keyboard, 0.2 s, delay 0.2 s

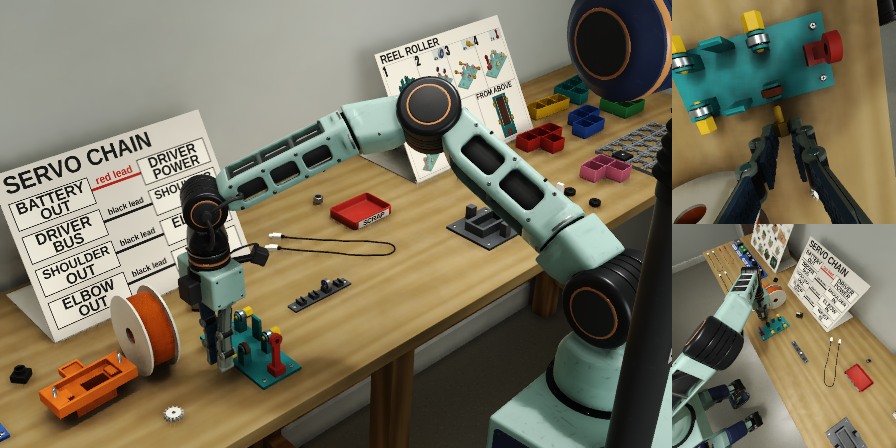R -184 948 1172, 2 100 -1, 67 -2 -74, 16. Camera 995, 0 51 86, 100 0 0

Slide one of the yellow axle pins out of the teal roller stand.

> f8 x8
